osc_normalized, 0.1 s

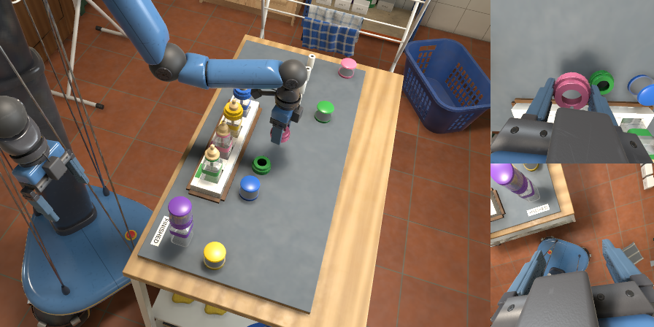R 375 -55 1110, 28 16 -95, 48 -88 0, 94. L 407 549 952, 0 0 -100, 43 -90 0, 56. Base. Camera 985 -129 1950, -44 42 -80, 62 79 7

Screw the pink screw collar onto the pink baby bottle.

[0.000, 0.000, 0.000, 0.000, 0.000, 0.000, -1.00, -0.042, -0.076, 0.072, -0.003, -0.002, 0.195, 0.08, 0.000, 0.000, 0.000]
